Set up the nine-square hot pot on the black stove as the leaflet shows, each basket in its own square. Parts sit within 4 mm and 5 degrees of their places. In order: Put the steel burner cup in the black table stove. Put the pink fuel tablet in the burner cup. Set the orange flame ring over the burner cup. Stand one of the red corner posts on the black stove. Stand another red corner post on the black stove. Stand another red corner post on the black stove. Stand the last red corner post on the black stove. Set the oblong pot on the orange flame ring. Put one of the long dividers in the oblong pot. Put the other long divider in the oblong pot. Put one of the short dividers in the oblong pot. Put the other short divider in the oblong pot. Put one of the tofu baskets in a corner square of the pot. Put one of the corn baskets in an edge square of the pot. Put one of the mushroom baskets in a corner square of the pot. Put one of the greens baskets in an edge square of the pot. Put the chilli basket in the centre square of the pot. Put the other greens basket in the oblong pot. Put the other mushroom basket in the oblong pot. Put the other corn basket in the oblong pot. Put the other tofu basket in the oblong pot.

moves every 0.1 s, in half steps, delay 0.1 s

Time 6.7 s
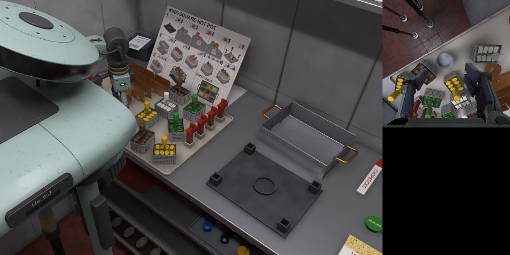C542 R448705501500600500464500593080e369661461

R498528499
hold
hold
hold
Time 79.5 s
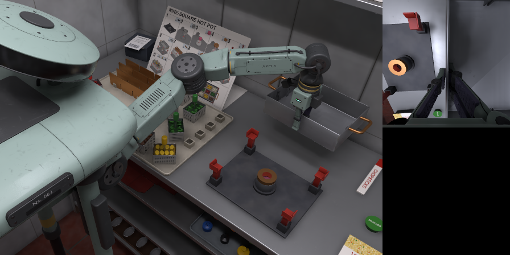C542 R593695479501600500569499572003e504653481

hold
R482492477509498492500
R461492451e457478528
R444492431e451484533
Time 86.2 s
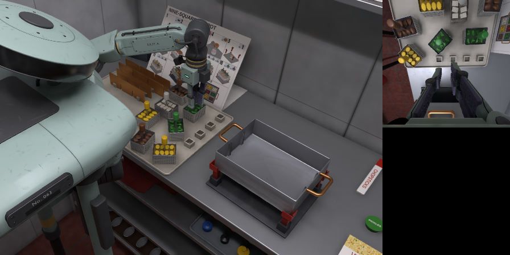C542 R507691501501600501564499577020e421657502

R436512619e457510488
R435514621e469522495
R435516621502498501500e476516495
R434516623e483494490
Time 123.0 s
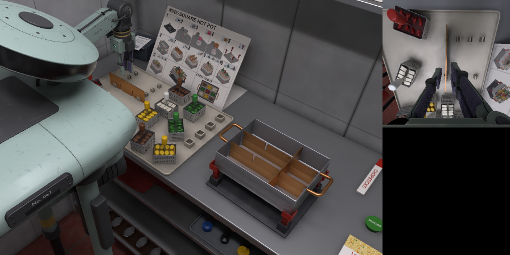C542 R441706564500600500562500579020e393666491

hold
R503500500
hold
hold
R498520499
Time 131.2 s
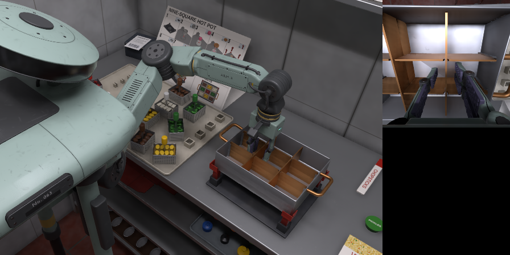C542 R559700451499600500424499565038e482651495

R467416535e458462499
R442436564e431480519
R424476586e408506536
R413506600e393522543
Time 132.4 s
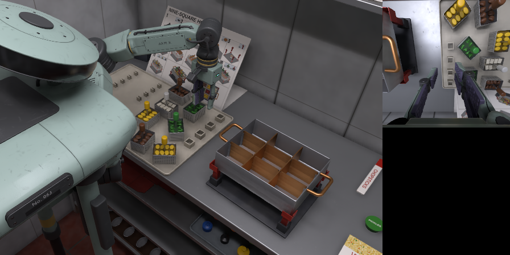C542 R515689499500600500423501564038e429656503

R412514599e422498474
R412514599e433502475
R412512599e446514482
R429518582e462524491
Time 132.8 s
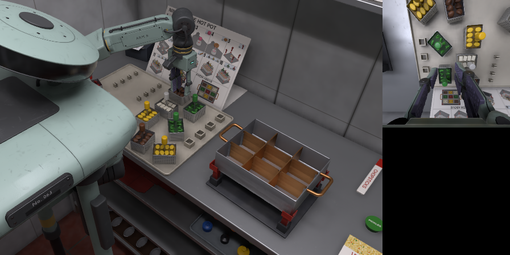C542 R495692520500600500423500564038e412656498

R455524554e476516495
R479520524e488512499
R494510508
R500502500
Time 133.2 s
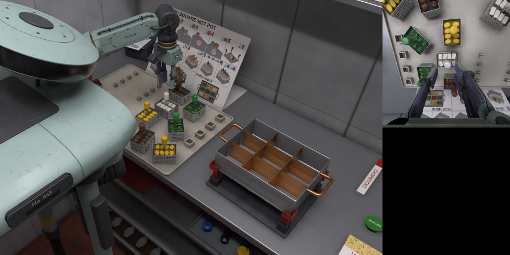C542 R484696533500600500423500563038e405661497

hold
hold
R500512500e498492496
R498532499e490488490
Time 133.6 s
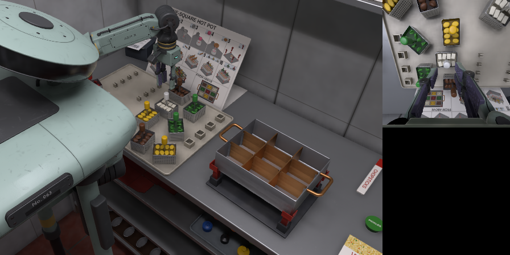C542 R484697533500600500423500564038e405660496

R496548499e486498492
R497556500e488514499
R497556500e490524503
R500548500e493520502
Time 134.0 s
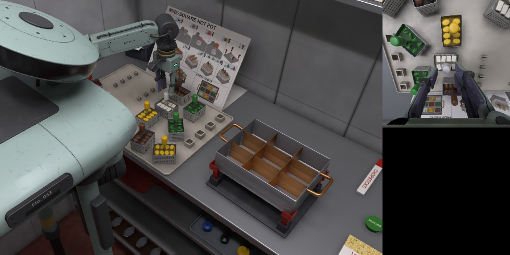C542 R484705533500600500423500563038e403661496

R501530498e496514502
hold
R500502500
hold
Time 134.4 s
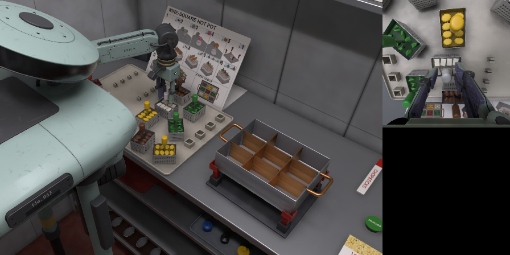C542 R484713532500600500423500564038e402664496

R500500500500500500473
hold
hold
hold
hold
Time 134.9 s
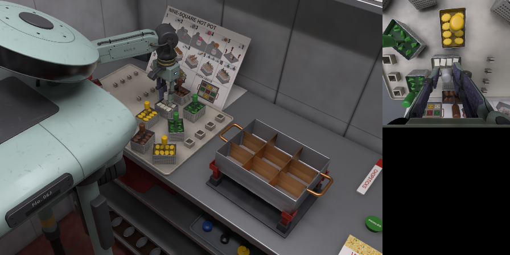C542 R484712532500600500423500564026e402664496

hold
hold
hold
hold
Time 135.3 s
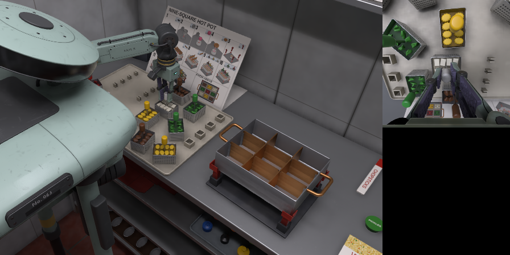C542 R484712532500600500423500563018e402664496

R500482500
R500454500
R506418495
R518392486e526446495
R541390468500502500500e542436497
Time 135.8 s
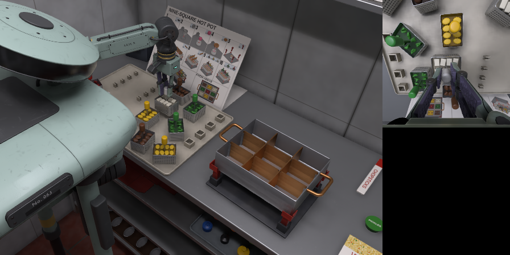C542 R484704532500600500423500563018e403661496

R565406449e556442502
R583432435499502502500e565452506
R596448424498504499500e574458508
R598460421498504499500e578462506
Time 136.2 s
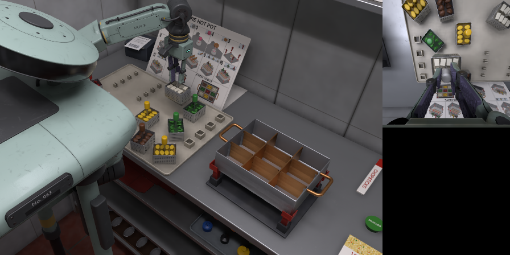C542 R497684523499600500423500564018e415648496

R601462421500504500500e585464503
R601462421500504500500e594484510
R601464421e600494510
R598468421498502499500e598486498
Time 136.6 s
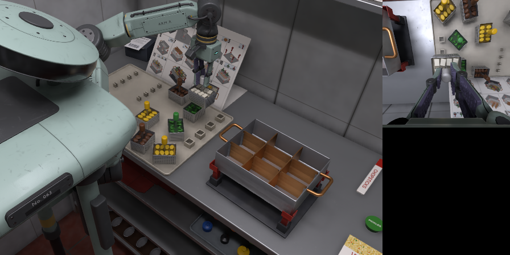C542 R518675506499600500425499567018e433642498

R601470418e606490494
R602478416501502498500e610502492
R600484415501502498500e609498481
R603490412e607488467
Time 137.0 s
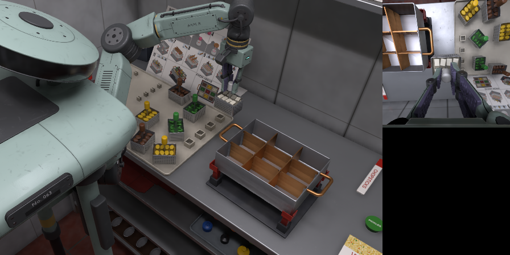C542 R542669487499600500426500568018e462640496

R600494412e601486458
R600498412e601492451
R603500412e605496443
R603500412e602500436
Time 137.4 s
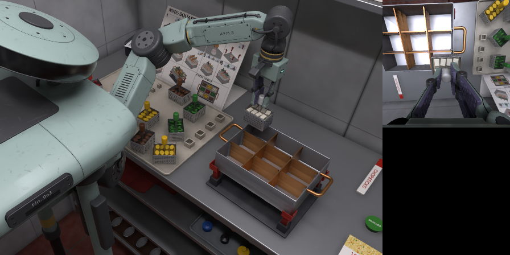C542 R561668471499600499427499568018e479638489

R601498411e602504426
R600500412e600508415
R596500417e592512406
R580506432e574514418
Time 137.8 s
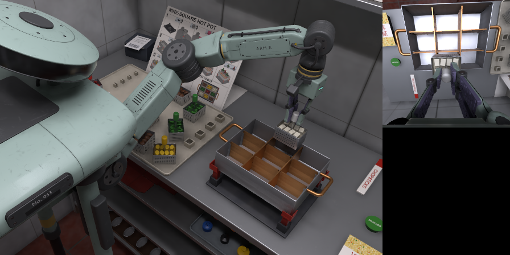C542 R583668453499600499427499568018e502639473

R553516455e544514448
R526518482
R510508497
hold
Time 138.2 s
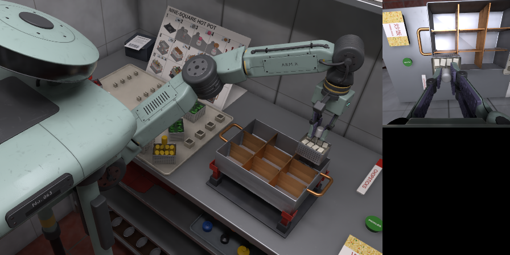C542 R595670442499600500427500568018e513642461

hold
R500502500
R503510502
R505518504
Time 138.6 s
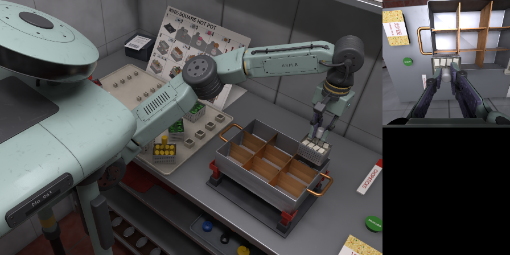C542 R595671442500600500427500568018e513642461

R503526502503500500500
R502532501
R500542500500500500500
R500550500
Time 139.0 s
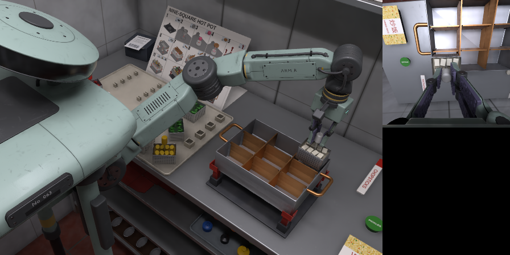C542 R596677442500600501427499568018e513644463

R500556500e495518524
R500554500e494516521
R500540500e496512515
R500526500
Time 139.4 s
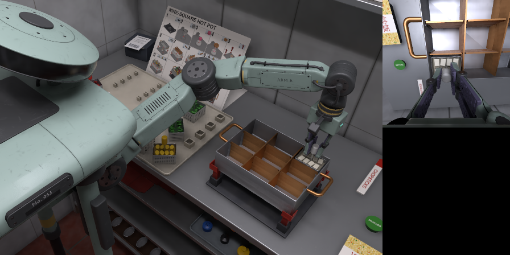C542 R596688442500600501427500568018e512648468

hold
R500502500
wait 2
R500502500500500500520
hold
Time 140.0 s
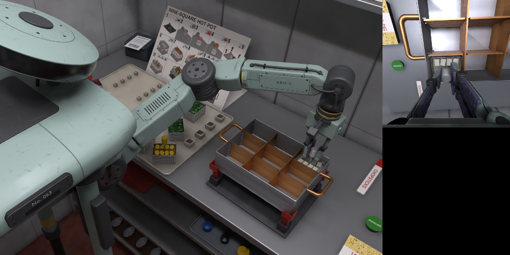C542 R596690442500600500427500568018e512649469

hold
hold
hold
hold
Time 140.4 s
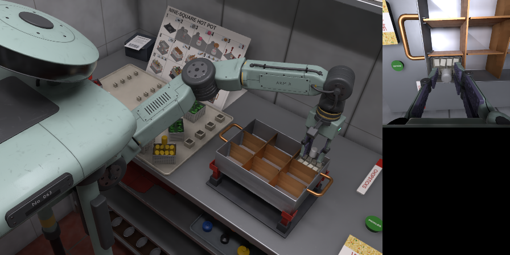C542 R596691442500600500427500568038e512649469

R500482500
R500454500
R479438504
R444440515
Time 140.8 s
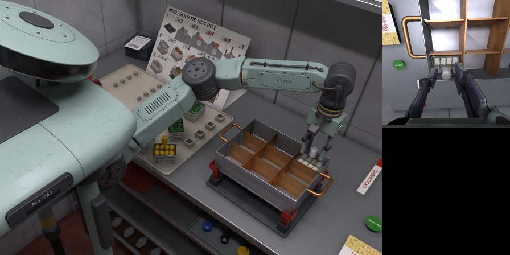C542 R596686442500600500427500568038e513648468

R407462528
R383492537500498500500e406494592
R369514539
R369520539499498502500
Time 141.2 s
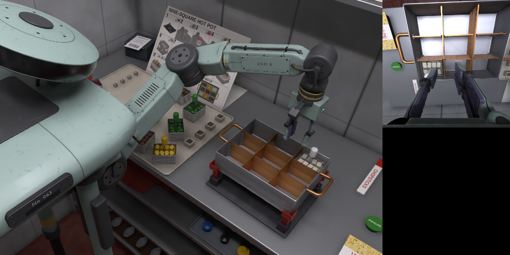C542 R579678447501600501426500567038e499643480

R367520538498498503500
R367522538498498503500e385510561
R369522539499498504500e379512552
R369520539499498504500e378520544
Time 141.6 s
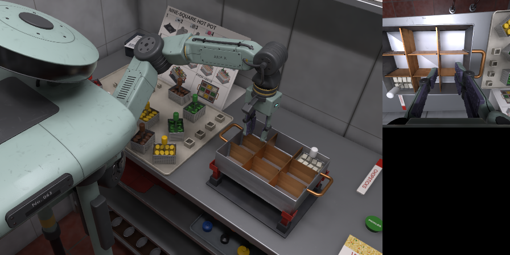C542 R551683455501600501425501566038e474646496

R367522538e373528537
R364522539499498502500e359522522
R366522540e357526511
R369520539499498504500e363538503
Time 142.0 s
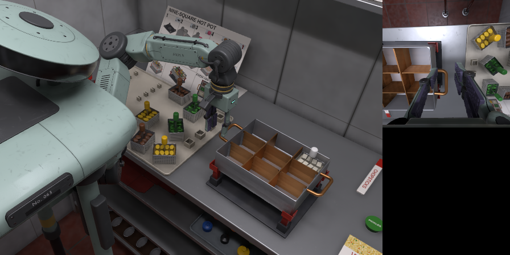C542 R523687463501600501424500565038e445650503

R366522540499498504500e355538487
R370520538499498502500e341520459
R390524530499498502500e359508448
R431534519e407498454
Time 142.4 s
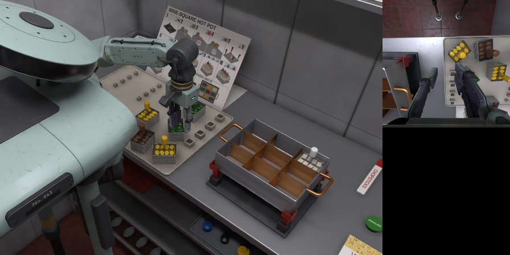C542 R496691470501600501424500564038e414657499

R471532509e453494473
R490516503e484494488
hold
hold
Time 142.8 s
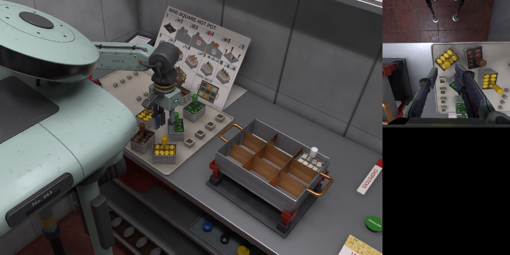C542 R486697473500600500423500564038e401657492

hold
R497522500
R494542501499498502500
R497556500
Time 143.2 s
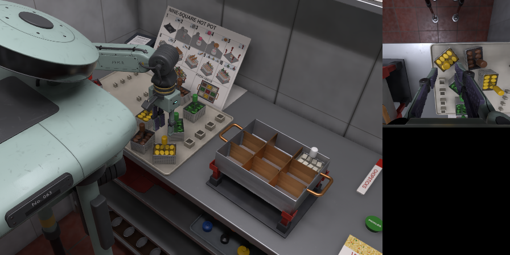C542 R486699473500600500423500564038e400657493

R500556500
R500554500
R500542500
R498522499
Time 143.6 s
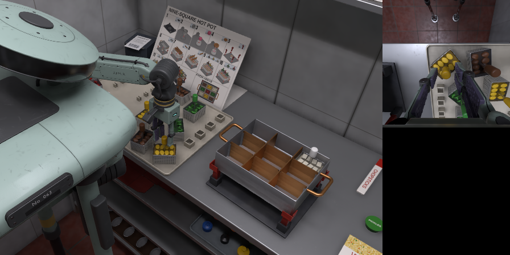C542 R486711473499600500423500563038e399663494

Re495498496
R500500500
hold
R500500500500500500472
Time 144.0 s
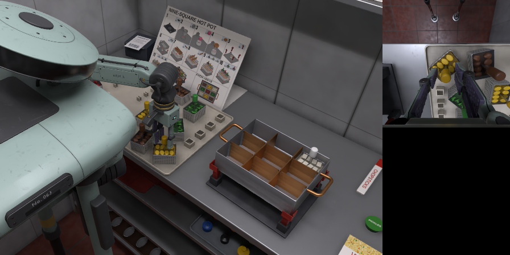C542 R486713473499600500423500563038e399664494

R500500500
hold
hold
hold
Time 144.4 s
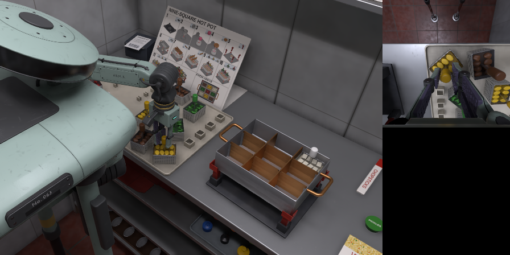C542 R486713473499600500423500563021e399664494

hold
hold
hold
R500494500
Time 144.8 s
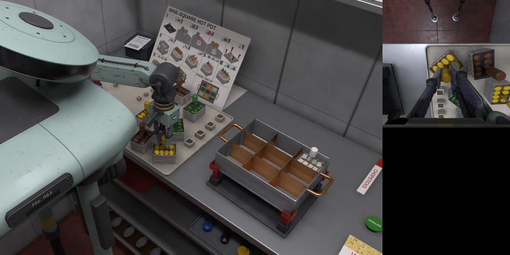C542 R486713473499600500423500563018e399664494

R500468500
R500436500
R500398500
R503376500e514440485
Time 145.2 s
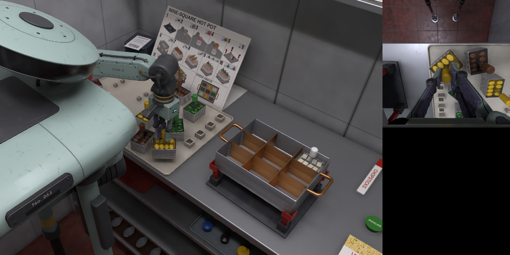C542 R486704473500600500423500563018e399661493

R511362498500504500500e526430485
R529370494500506500500e546430492
R566394489500514500500e582430504
R602428481500522500500e614436515
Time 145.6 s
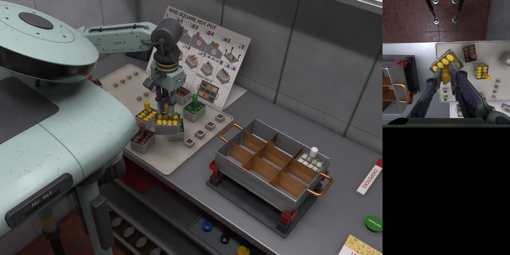C542 R490676472500600500425500566018e405648491

R628464475500530500500e634448517
R639486474501532498500e642468516
R639496474501530498500e653500522
R639498474501530498500e655510513
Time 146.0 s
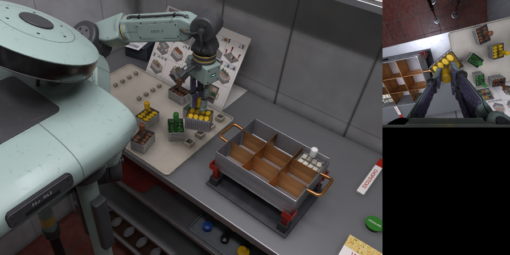C542 R516669467499600500440499580018e432637494

R641500475500532497500e645504496
R639500474501532496500e634498477
R639498474502532497500e633502465
R639500474501530498500e631508455
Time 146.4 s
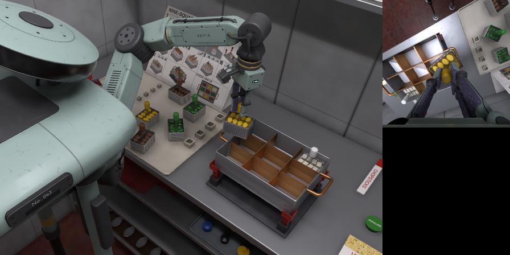C542 R546668462499600500460500592018e464638494

R638498475501530498500e628512445
R631500475501530496500e618514438
R596510482501522496500e583516452
R560518490502514497500e549514471
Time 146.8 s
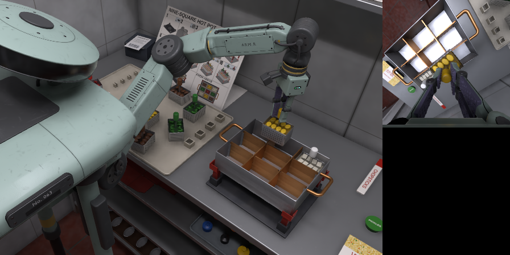C542 R573668457499600499481500598018e491640483

R527514497e520508490
R510506500e504502498
hold
hold
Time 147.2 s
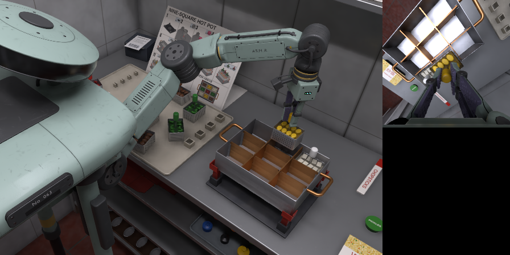C542 R579670457500600501485499599018e498642479

R502510501
R503520502499498502500
R503528502
R500532500
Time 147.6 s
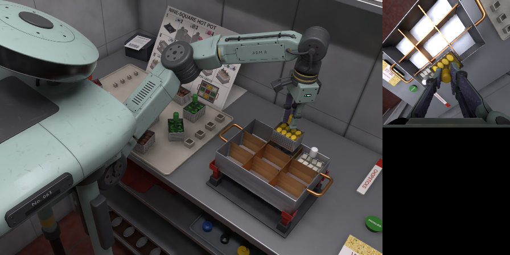C542 R579673457499600500484500599018e498643480

R498542499
R499550502e491520518
R500556503e492520517
R500552500e496520515
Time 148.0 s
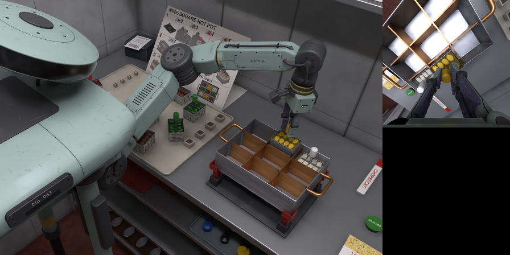C542 R579683457499600500484500599018e497647483

R501538498
R500522500
R500512500
hold
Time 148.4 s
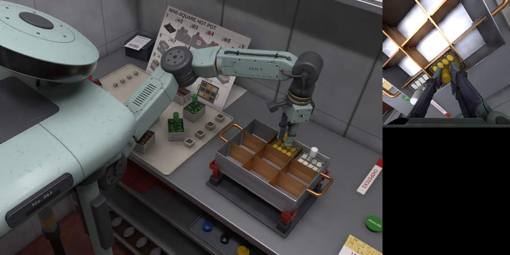C542 R579690457499600500484500599018e497650486

hold
R499500502500500500520
hold
R500500500
hold
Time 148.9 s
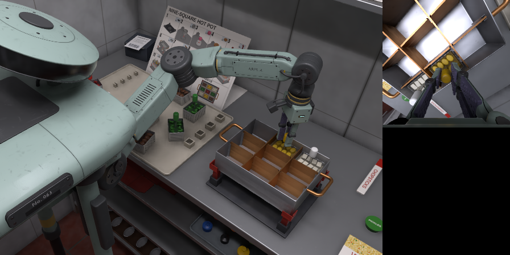C542 R579690457499600500484500599028e497650486

hold
hold
R500484500
R500456500
